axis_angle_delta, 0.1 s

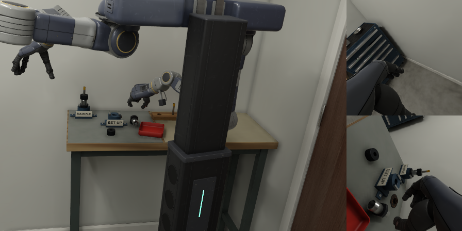R 509 -50 107, 56 -14 -82, 33 94 7, 23, tips 15 21 124, 15 74 125, 6 43 74, -10 40 66, -22 39 60. L 360 400 314, 11 -9 -99, -65 -76 0, 96, tips 15 12 123, 21 -106 124, 4 -106 125, -13 -107 122, -28 -104 102. Base. Camera -956 568 704, 81 -45 -37, -44 -89 11

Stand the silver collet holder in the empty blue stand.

right position: -0.1 0.0 -1.0; rotation: -0.35 -0.15 0.92 9.2; gripper: 2.3; thumb: -0.1 0.0 0.0; index: 0.0 0.0 0.0; middle: 0.0 0.0 0.0; ring: 0.0 0.0 -0.1; little: 0.0 0.0 0.0
left position: 0.0 0.0 0.0; rotation: 0.98 0.21 -0.01 0.1
base: 0.0 0.0 0.0
